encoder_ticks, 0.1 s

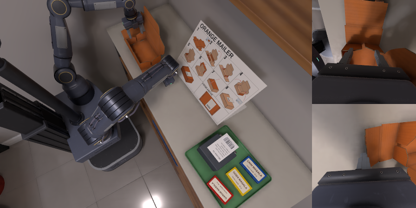R joints -4 29 6 88 -7 62 18, 507 -128 29, 3 30 -95, 10 95 30, 0. L joints -2 30 7 75 -24 78 -82, 533 220 72, 2 0 -100, 99 -11 2, 66. Torso joints 375. Base. Camera 240 -570 865, 17 37 -91, 84 -53 -6
1999,2383,2115,3045,1969,2751,2257,0,2021,2391,2129,2899,1775,2935,1114,66,375,0,0,2048

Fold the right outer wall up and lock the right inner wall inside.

2038,2371,2144,3047,2032,2741,2212,38,2027,2403,2126,2909,1776,2925,1112,67,374,0,0,2048
